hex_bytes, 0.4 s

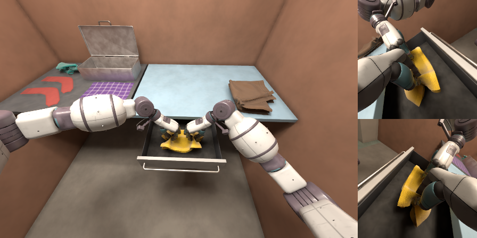R 86 600 375, -1 100 1, -100 -1 4, 3, tips 20 48 152, 25 73 154, 5 71 154. L -48 600 383, 0 100 0, -100 0 5, 0, tips 19 -49 152, 28 -71 155, 4 -70 154. Base. Head 3 49. Camera 1406, 0 75 66, 100 0 0

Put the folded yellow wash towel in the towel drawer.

7B77BD81D800800800FFF8008008008008008008008008007C37CA821800800800FFF800800800800800800800800800800800800800800
